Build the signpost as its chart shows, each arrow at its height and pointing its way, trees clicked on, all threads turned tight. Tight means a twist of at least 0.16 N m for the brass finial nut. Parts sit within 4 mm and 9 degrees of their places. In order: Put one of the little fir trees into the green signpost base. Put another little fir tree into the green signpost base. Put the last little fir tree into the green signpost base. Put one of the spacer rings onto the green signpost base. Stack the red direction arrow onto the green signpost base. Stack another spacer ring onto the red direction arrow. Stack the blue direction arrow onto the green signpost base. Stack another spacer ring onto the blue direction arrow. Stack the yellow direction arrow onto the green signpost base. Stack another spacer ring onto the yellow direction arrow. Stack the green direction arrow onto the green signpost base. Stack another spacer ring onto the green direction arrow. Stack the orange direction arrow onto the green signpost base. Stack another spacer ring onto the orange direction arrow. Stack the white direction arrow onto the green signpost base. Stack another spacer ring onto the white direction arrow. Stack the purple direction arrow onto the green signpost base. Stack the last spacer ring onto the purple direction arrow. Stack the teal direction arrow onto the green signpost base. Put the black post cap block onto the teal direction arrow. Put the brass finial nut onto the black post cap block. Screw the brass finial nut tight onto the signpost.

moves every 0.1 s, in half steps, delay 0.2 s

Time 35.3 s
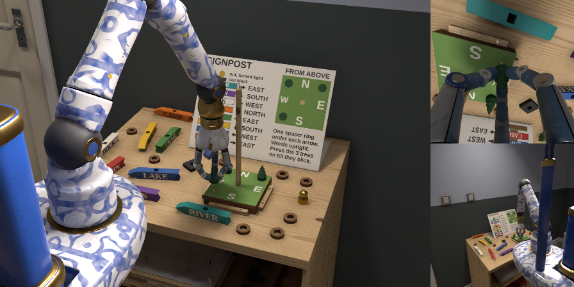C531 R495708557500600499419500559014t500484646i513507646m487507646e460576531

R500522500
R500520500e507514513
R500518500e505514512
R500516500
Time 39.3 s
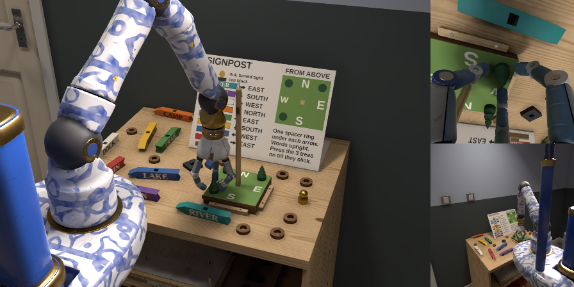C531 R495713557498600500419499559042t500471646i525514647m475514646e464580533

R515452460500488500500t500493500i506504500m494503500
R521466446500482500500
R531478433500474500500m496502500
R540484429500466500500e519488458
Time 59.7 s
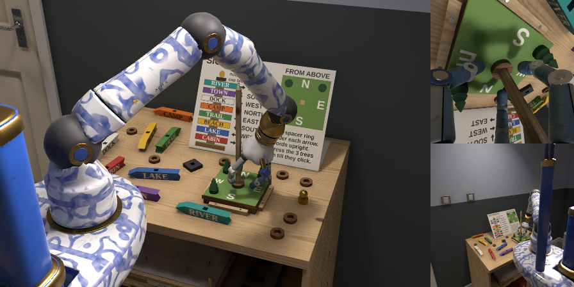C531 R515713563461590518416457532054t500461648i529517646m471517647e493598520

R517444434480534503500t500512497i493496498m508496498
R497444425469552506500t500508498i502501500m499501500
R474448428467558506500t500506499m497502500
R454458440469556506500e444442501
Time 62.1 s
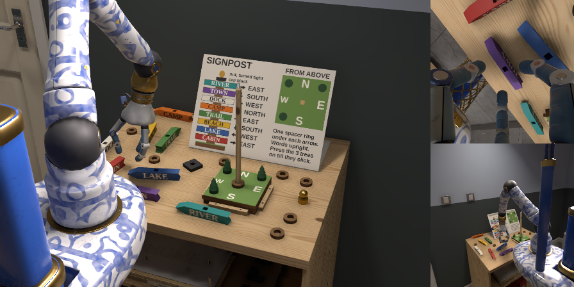C531 R437699576477596484597524501054t500465646i530518646m470518646e421577541

R447524557485548487500
R458530545491534492500
R478532527496520495500
R491528511
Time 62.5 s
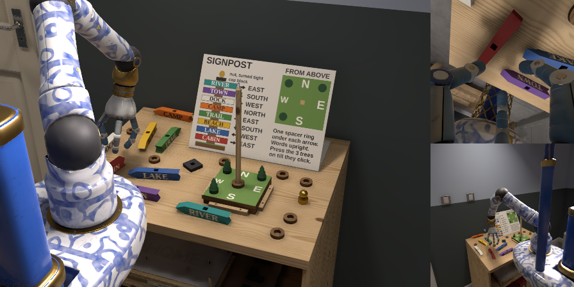C531 R423703590480595478589509456054t500465646i530518646m470518646e409589549

R498516503
hold
R501500498
R501500498
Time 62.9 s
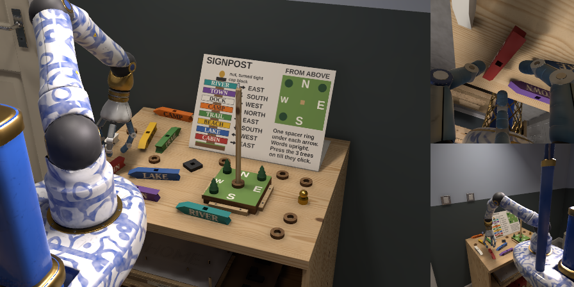C531 R420709594480595477585506448054t500465646i530518646m470518646e407595553

hold
hold
R500512500
R500528500500502500500
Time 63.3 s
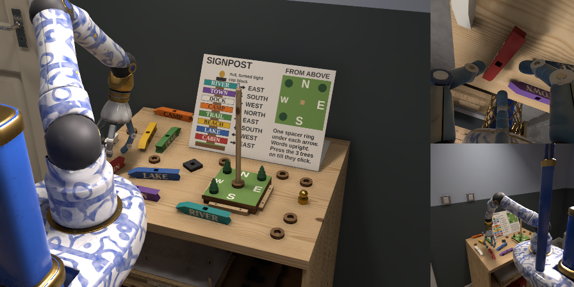C531 R420709594479595478585506448054t500465646i530518646m470518646e407595553

R502540501
R503546499
R500542500
R500534500t500502500i498499500m502499500
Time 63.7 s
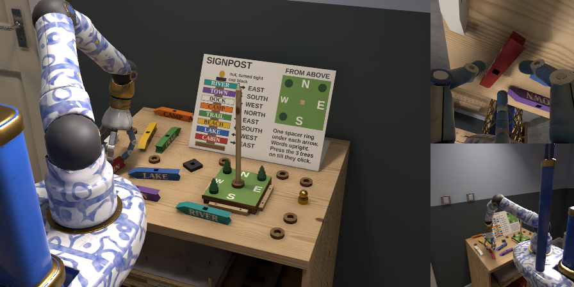C531 R420716594479595477585506448054t500465646i530518646m470518646e407598555

R500522500t500508500i494496500m507496500e496516507
R500514500t500511500i490494500m510494500e495512504
R500508500t500511500i490494500m510494500e499506502
R501506498t500512500i490494500m510494500e499504502
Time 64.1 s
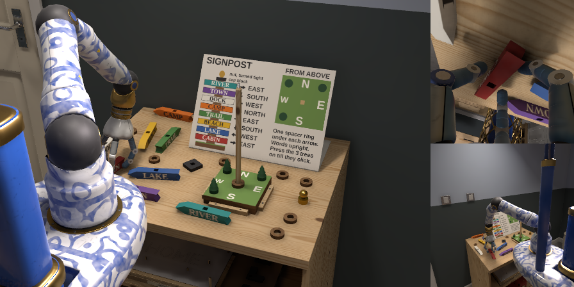C531 R420723594479595477585506448046t500470646i527516646m473516646e407603558

R501504498t500501500i490494500m505497500
R500504500t500505498i496496498m505496498
Rt500515493i486490491m515489491
Rt500525487i477485482m525484482
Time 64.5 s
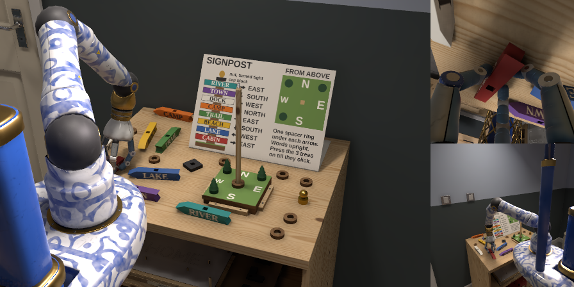C531 R420724594479595478585506448029t500475648i517512647m482512647e407604558

Rt500527485i476483481m525483481
Rt500528486i481483485m520483484
Rm516483486
hold
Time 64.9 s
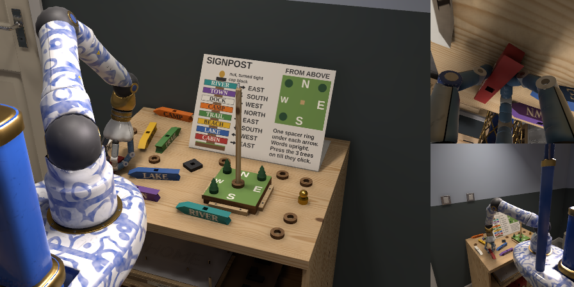C531 R420724594479595478585506447016t500477646i506511641m494511641e407605558

R500496500
R501482498
R503462499500498500500
R508432498502494501500
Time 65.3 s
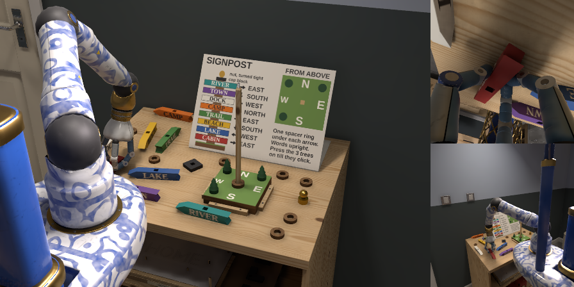C531 R420723594479595478585506447016t500477647i506511641m495511641e407604558

R514410496503488499500
R521404496503478499500
R525410496505468498500
R529414493505462498500
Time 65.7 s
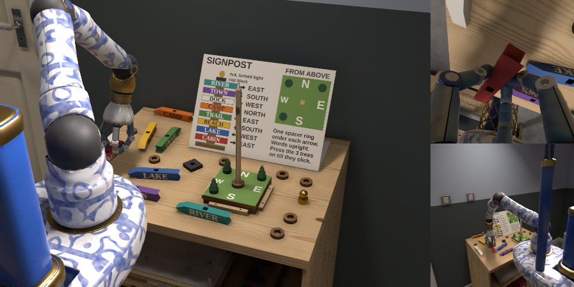C531 R422707593481596479588507454016t500477647i506511641m495511641e407595553

R533414491504462497500
R536418493504462497500
R541418493504462497500
R543422490503462499500e512466466
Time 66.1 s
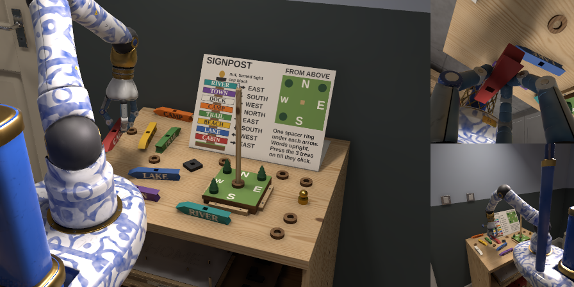C531 R429688592488597479598508480016t500477647i506511641m495511641e410583544

R545424489501462498500
R549426491500464496500
R554426489500462496500
R555430487499462497500
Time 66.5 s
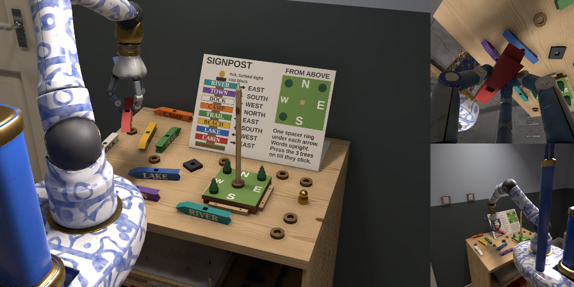C531 R439671590495598480599506509016t500477647i506511641m495511641e413574536

R557430488499462497500
R560434488499462497500
R562438487497462496500
R566440484497462496500
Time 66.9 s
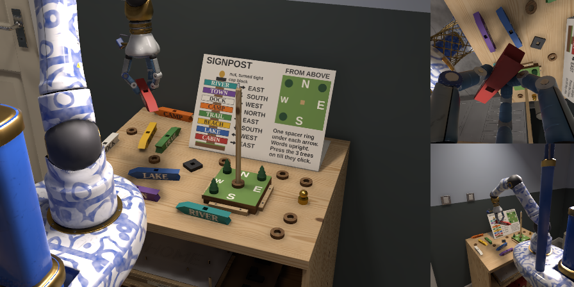C531 R452656587503598481593504537016t500477647i506511641m495511641e418568529

R568444485497464498500
R571450485495464497500
R575454485496462495500
R576460483496464495500
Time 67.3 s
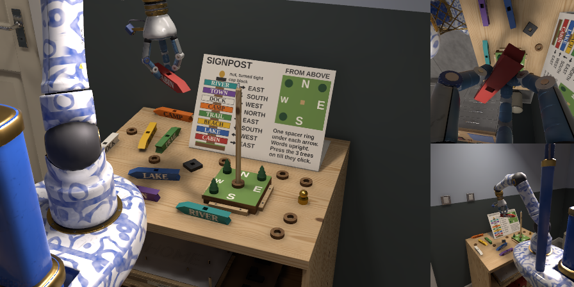C531 R467643584510598481579504562016t500477647i506511641m495511641e424565524

R580464481493464496500
R583470483493464496500
R583474483493464496500
R586480482493468496500
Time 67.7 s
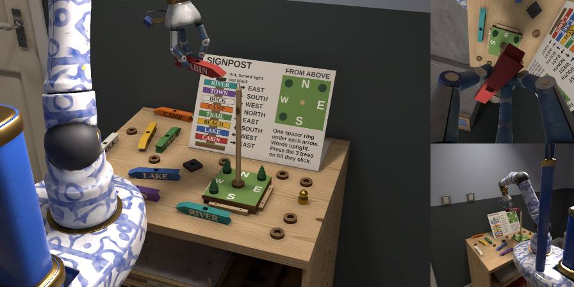C531 R484634580518597482558505581016t500477647i506511641m495511641e430564522

R586488482495474497500
R568500485497486496500
R543508490499496497500
R519508495
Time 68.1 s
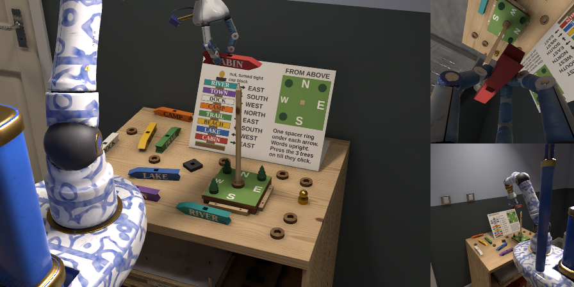C531 R503631576523596483539507592016t500477647i506511641m495511641e436565524

R507502499t500527486
hold
hold
R499506486
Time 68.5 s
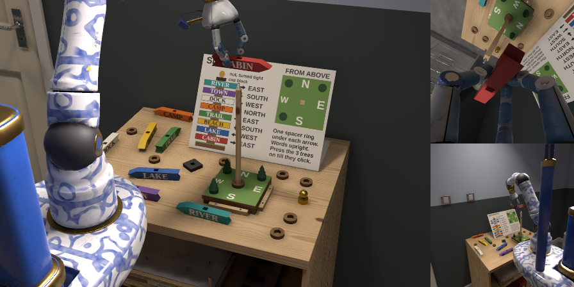C531 R507632575524596483538507592016t500477647i506511641m495511641e438566525

R498514471
R497520469500498500500
R498524471e490490485
R499528481
